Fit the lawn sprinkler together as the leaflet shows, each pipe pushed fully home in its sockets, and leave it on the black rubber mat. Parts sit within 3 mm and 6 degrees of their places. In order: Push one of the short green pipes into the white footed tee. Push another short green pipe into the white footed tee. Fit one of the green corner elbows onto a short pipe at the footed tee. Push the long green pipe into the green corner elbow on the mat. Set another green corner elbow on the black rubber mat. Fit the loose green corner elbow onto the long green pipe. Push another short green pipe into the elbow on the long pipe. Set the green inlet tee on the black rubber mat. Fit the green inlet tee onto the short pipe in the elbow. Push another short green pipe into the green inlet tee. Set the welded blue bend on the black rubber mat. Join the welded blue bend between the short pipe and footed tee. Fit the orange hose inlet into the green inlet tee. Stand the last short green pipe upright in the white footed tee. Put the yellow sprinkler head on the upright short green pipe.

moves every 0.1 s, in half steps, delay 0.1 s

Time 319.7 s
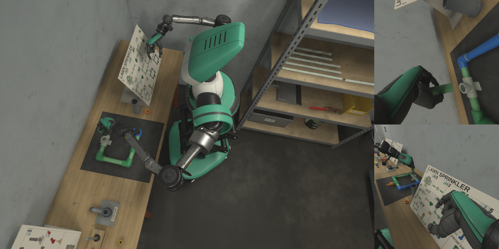C565 R469777490510586451406491466030t515516624i515577626m506544574r490540566l478539559e569750532 L404797373434572478531500405009t516470624i515435625m507455563r490457556l478458551e500744300

L496532499
hold
L502506502
hold
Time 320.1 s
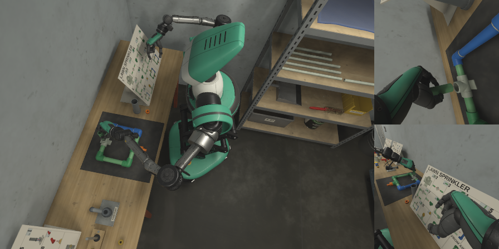C565 R469777490510586450406491466030t515516624i515577626m506544574r490540566l478539559e569750532 L402804372433571479530500405009t516470624i515435625m507455563r490457556l478458551e499748302

hold
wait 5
L500506498496500501500
L499514496494500501500
L499516496
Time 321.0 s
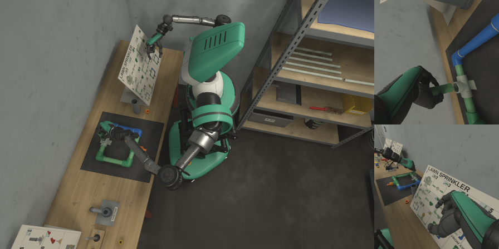C565 R469777490510586450406491466030t515516624i515577626m506544574r490540566l478539559e569750532 L402805372432570478530499405009t516470624i515435625m507455563r490457556l478458551e499748302

L500510498
L502508500
L502508500
L500510500
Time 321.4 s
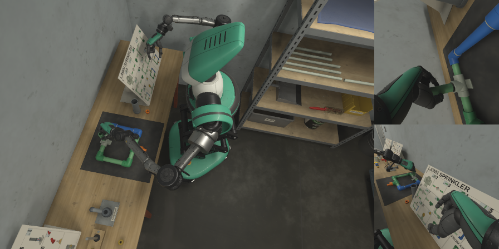C565 R469777490510586450406491466030t515516624i515577626m506544574r490540566l478539559e569750532 L402807372432570477530498405009t516470624i515435625m507455563r490457556l478458551e499749302

L500508500
L500506500
hold
hold
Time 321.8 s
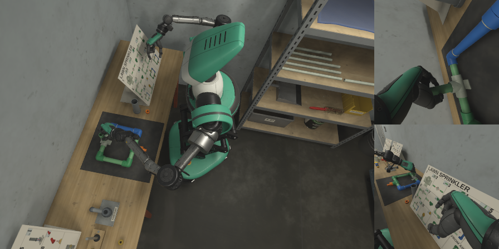C565 R469777490510586450406491466030t515516624i515577626m506544574r490540566l478539559e569750532 L402809372432570477530498405009t516470624i515435625m507455563r490457556l478458551e499750302

hold
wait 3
L500504500
L500510500
L500514500
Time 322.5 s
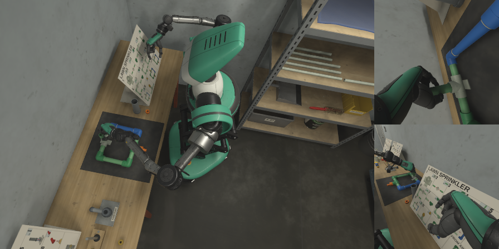C565 R469777490510586450406491466030t515516624i515577626m506544574r490540566l478539559e569750532 L402810372432570477530498405009t516470624i515435625m507455563r490457556l478458551e499750302

L500510500
L500506500
hold
hold
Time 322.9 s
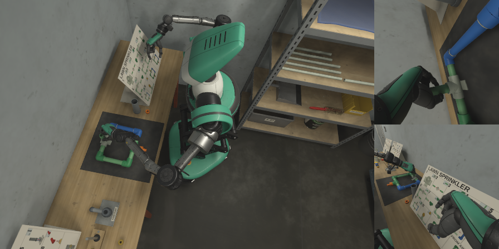C565 R469777490510586450406491466030t515516624i515577626m506544574r490540566l478539559e569750532 L402812372432570477530498405009t516470624i515435625m507455563r490457556l478458551e498752303

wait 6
Lt500494499i501506499
Lt499500500i500501500
Lt500501500i500499500
Lt500501500i500499500
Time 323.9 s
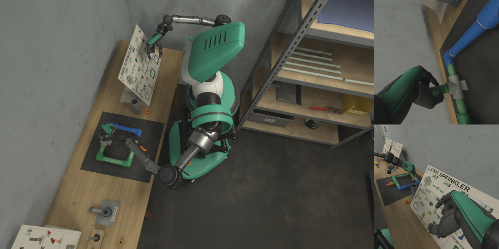C565 R469777490510586450406491466030t515516624i515577626m506544574r490540566l478539559e569750532 L402812372432570477530498405011t516471625i515434626m507455563r490457556l478458551e498752303

Lt500502500i500498500
Lt500503500i500497500
Lt500505500i500495500m500501504r500501504l500501503
Li500497500m500502507
Lt500503500m500501508r500502506l501502506
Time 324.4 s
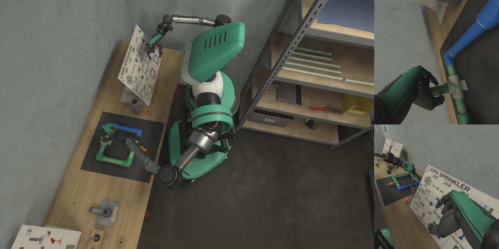C565 R469777490510586450406491466030t515516624i515577626m506544574r490540566l478539559e569750532 L402812372432570477530498405018t515476625i515429626m507456565r490458558l478459552e498752303

Lm499500506r500501505
R497496509t500499500i500501500 L504492501t500503500i500498500m499499504r500499503l500500503
R491492522 L513478504m500500502r500500502l500500502
R484484541500502500500 L523462503501496496500m500500502r500500502
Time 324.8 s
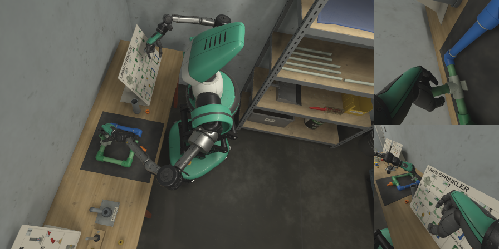C565 R469777491510586451406491466030t515516624i515577626m506544574r490540566l478539559e569750532 L403811372432570477530498405021t515478625i515427626m506457573r490458564l478460557e499752303

R476476558500504500500 L530452499506490487500
R467468578498508498500 L536452486511480478500r500501501l501500501
R460460595497514496500 L541462465517472467500e525466478
R455458604497518496500e456492519 L541478451523466462500r500501501e529468477
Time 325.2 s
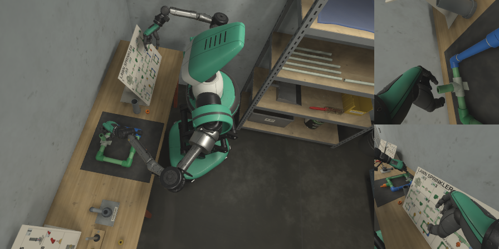C565 R463771505509586449405492470031t515515624i515578626m506544574r490540566l478539559e564749535 L410802370443578475540499408023t515480625i515427626m506457574r490459566l479461559e502747299

R453456606498520498500e452492519 L534492444526462460500
R453456606498520498500 L529502441530462461500
R455456604495522497500 L525504441533462463500
R455458604495524497500 L525508441535462466500
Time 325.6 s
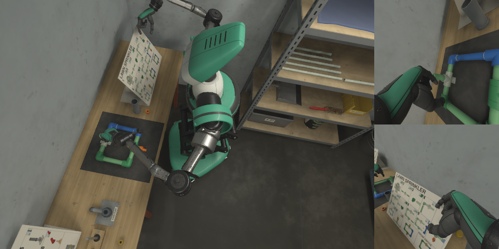C565 R453762528503584446402493484031t515515624i515578626m506544574r490540566l478539559e554746539 L419801359474595482563502422023t515480625i515427626m506457574r490460566l479461559e508742295

R455458604497526496500 L524508442538462468500
R455462604497528496500 L525508440540462472500
R455468604495528497500 L527508439543462475500
R458494599496528499500 L529508437545462479500
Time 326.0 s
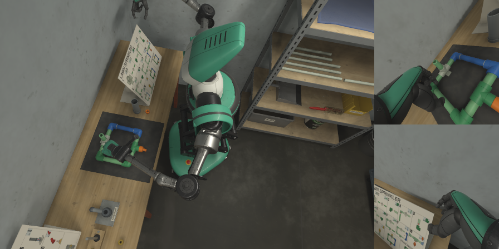C565 R443753549494582443400495503031t515515624i515578626m506544574r490540566l478539559e543741542 L425803347498600506583505444023t515480625i515427626m506457574r490460566l479461559e517743291

R461534591496526499500 L532510434546462481500
R472574569496526499500 L534510434542464485500
R486604541496526499500 L535512436539468488500
R496620517496526499500e534522499 L533512438531476493500e530498495
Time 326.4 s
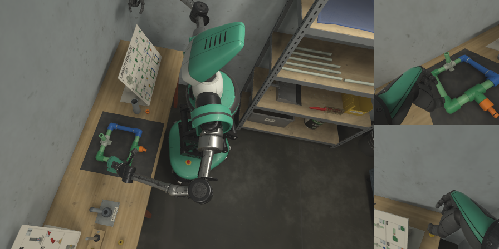C565 R435762566485580441402497521031t515515624i515578626m506544574r490540566l478539559e533738543 L432805335504593537595508471023t515480625i515427626m506457574r490460566l479461559e530743287

R501624504496526499500 L532510443522482497500
R502626500496524501500 L527506453512490498500
R504630499496522501500 L521506466506496499500
R504624499498520500500 L513504480
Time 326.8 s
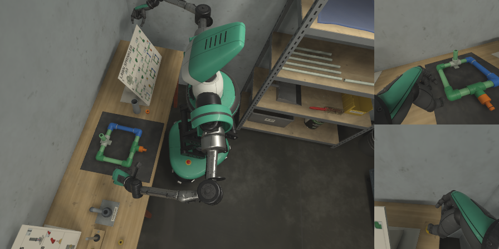C565 R435787567475578442407499538031t515515624i515578626m506544574r490540566l478539559e539742542 L438807324501586550598509483023t515480625i515427626m506457574r490460566l479461559e539741286

R502614500498518498500
R502598500498512498500
R502582500500508500500
R502562500
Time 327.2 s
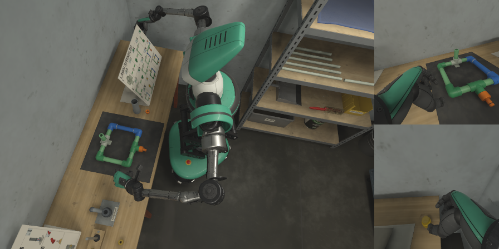C565 R435810567470576443412500548031t515515624i515578626m506544574r490540566l478539559e538744542 L439807323501586551598509483023t515480625i515427626m506457574r490460566l479461559e541740286

R502544500500502500500
R500526500
hold
hold
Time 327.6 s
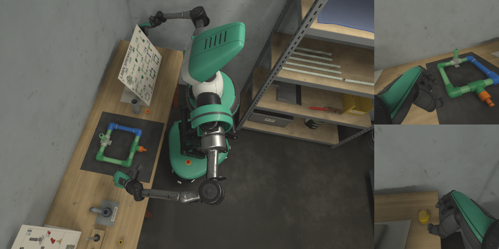C565 R435819567469576443413500549031t515515624i515578626m506544574r490540566l478539559e534746542 L439807323501586551598509483023t515480625i515427626m506457574r490460566l479461559e541740286

hold
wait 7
R500498498
hold
hold
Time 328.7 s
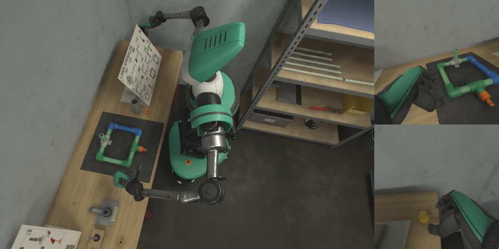C565 R435819567469576444413500549031t515515624i515578626m506544574r490540566l478539559e534746542 L439807323501586551598509483023t515480625i515427626m506457574r490460566l479461559e541740286

hold
R495512491
R487524480
R486524476502502500500
R492512485
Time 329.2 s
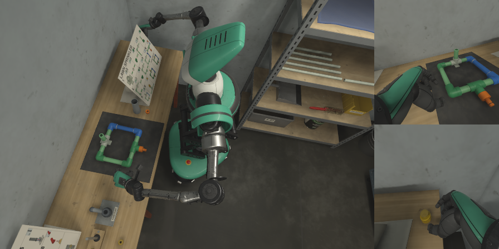C565 R434821565469576443413500549031t515515624i515578626m506544574r490540566l478539559e533746542 L439807323501586551598509483023t515480625i515427626m506457574r490460566l479461559e541740286

R499504494
hold
hold
hold
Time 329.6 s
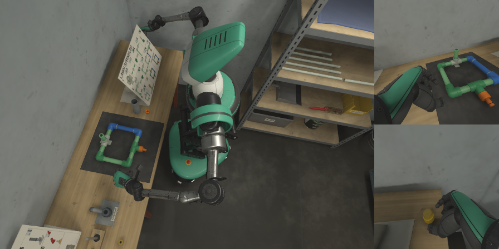C565 R433823563468577444413500550031t515515624i515578626m506544574r490540566l478539559e533746542 L439807323501586551598509483023t515480625i515427626m506457574r490460566l479461559e541740286

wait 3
R516468528e522508499
R532438554e536506499
R537438557
R527454544
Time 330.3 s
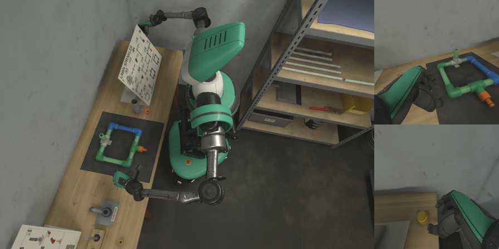C565 R437815570468577445413500550031t515515624i515578626m506544574r490540566l478539559e537747542 L439807323501586551598509483023t515480625i515427626m506457574r490460566l479461559e541740286

R517464534
R514472526
R508482515
hold
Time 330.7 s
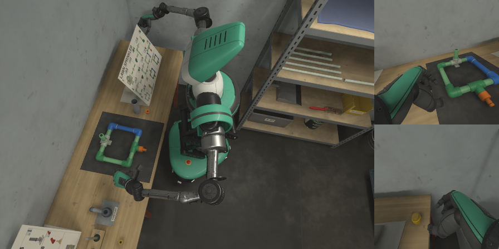C565 R441808577468577445413500550031t515515624i515578626m506544574r490540566l478539559e539746542 L439807323501586551598509483023t515480625i515427626m506457574r490460566l479461559e541740286

hold
hold
R500500500
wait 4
Re504518497
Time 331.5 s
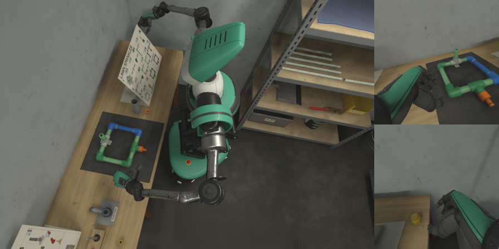C565 R441808577468577444413500550031t515515624i515578626m506544574r490540566l478539559e539746542 L439807323501586551598509483023t515480625i515427626m506457574r490460566l479461559e541740286

Re507530495
Re509534493
Re507532493
Re505534491
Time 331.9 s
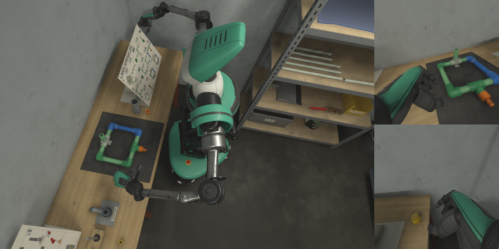C565 R441808577468577445413500550031t515515624i515578626m506544574r490540566l478539559e540751541 L439807323501586551598509483023t515480625i515427626m506457574r490460566l479461559e541740286

Re502538490
Re498538490
Re498538488
Re497530490
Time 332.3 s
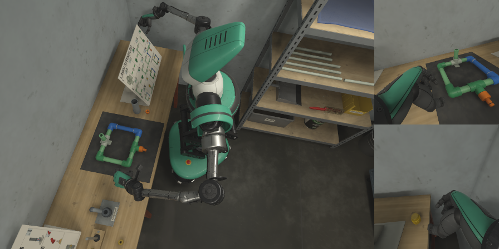C565 R441808577468577444413500549031t515515624i515578626m506544574r490540566l478539559e540759539 L439807323501586551598509483023t515480625i515427626m506457574r490460566l479461559e541740286

hold
hold
R500496500
R503482508
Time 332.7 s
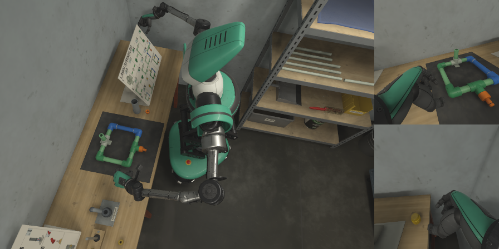C565 R441808577468577444413500550031t515515624i515578626m506544574r490540566l478539559e540763538 L439807323501586551598509483023t515480625i515427626m506457574r490460566l479461559e541740286

R503472510
R493486491
R479512467
R476532465
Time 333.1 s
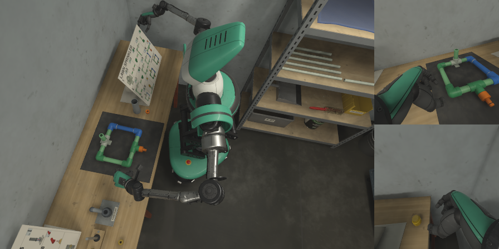C565 R440805576468577445413500549031t515515624i515578626m506544574r490540566l478539559e540761538 L439807323501586551598509483023t515480625i515427626m506457574r490460566l479461559e541740286

R484538476498498500500
R492532489
R500524498500500500500
R502512502
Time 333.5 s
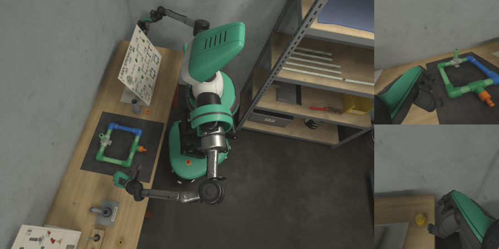C565 R437812572469576444413500549031t515515624i515578626m506544574r490540566l478539559e539763537 L439807323501586551598509483023t515480625i515427626m506457574r490460566l479461559e541740286

hold
hold
R500500500
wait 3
R495496491
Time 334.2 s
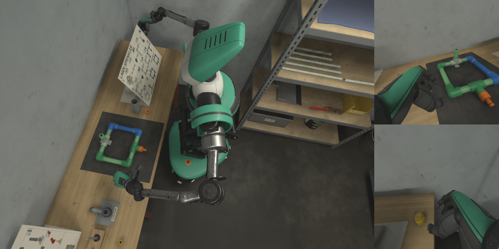C565 R437813572469577444413500549031t515515624i515578626m506544574r490540566l478539559e539764537 L439807323501586551598509483023t515480625i515427626m506457574r490460566l479461559e541740286

R487496480
R484510476
R487526480
R492530489
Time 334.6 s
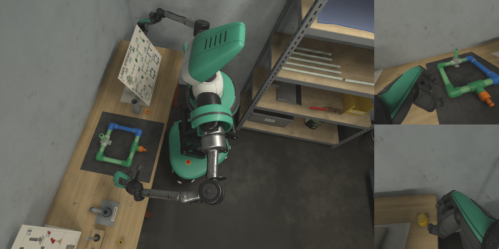C565 R435813569469577444413500549031t515515624i515578626m506544574r490540566l478539559e539764537 L439807323501586551598509483023t515480625i515427626m506457574r490460566l479461559e541740286

R497524496
hold
R502504500
hold
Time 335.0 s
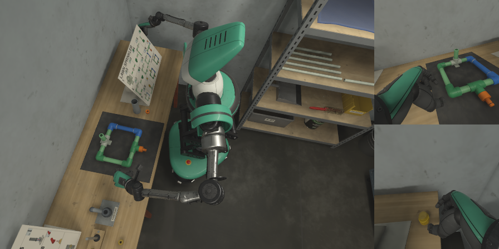C565 R434818567469577444413500549031t515515624i515578626m506544574r490540566l478539559e538766537 L439807323501586551598509483023t515480625i515427626m506457574r490460566l479461559e541740286

hold
hold
hold
R500498500
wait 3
R494512489500500502500e498532486
R488526477e496558472
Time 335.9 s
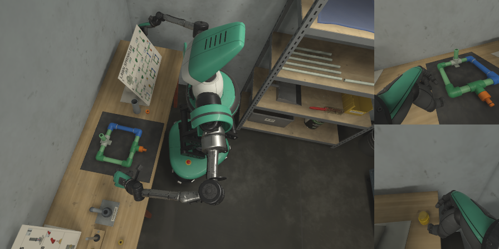C565 R434818567469577444413500549031t515515624i515578626m506544574r490540566l478539559e538766537 L439807323501586551598509483023t515480625i515427626m506457574r490460566l479461559e541740286

R485534470e491566465
R483534468e487556466
R485528470e488544472
R490520477t500503500i500497500e495528481
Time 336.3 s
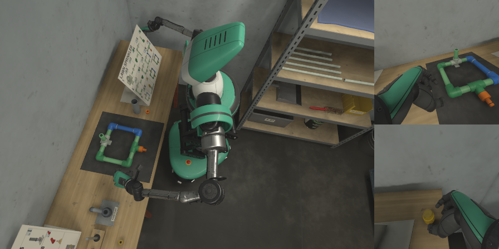C565 R431824562468576444413499549031t515515624i515578626m506544574r490540566l478539559e537778530 L439807323501586551598509483023t515480625i515427626m506457574r490460566l479461559e541740286

R496510488t500504500i500495499e500514490
Rt500509499i500491498m500500498r500500498l501501498
Rt500501500i500498500m500500501r501500500l501500500
Rt500499500i500503500m500500501r500500501
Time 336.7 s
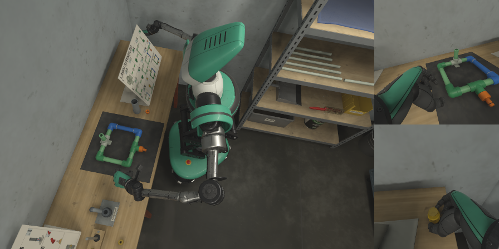C565 R430827558468576444413499549023t515520624i515572625m506544573r490540565l479539559e536782528 L439807323501586551598509483023t515480625i515427626m506457574r490460566l479461559e541741286

Ri500504501l500500501
hold
Rt500497500i500503500
Rt500496500i500503500
hold
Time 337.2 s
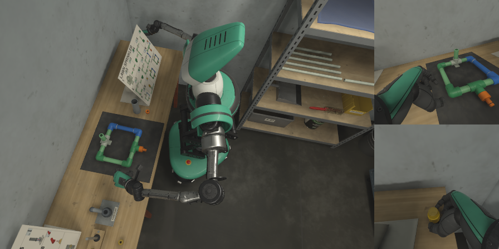C565 R430827559468576444413499549027t515518624i515576626m506544574r490540566l479539559e536781528 L439807323501586551598509483023t515480625i515427626m506457574r490460566l479461559e541741286

hold
hold
hold
R508486511
R516472524e510480513
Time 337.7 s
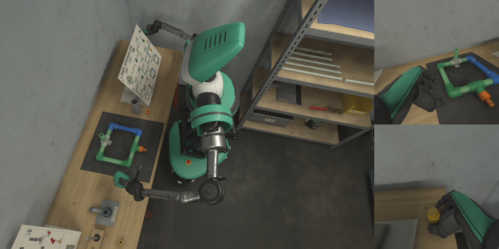C565 R430827559468576444413499549031t515515624i515578626m506544574r490540566l479539559e536781528 L439807323501586551598509483023t515480625i515427626m506457574r490460566l479461559e541741286

R519464532e513468520
R520462535e511468519
R519466533e509470517
R516470528e508470515
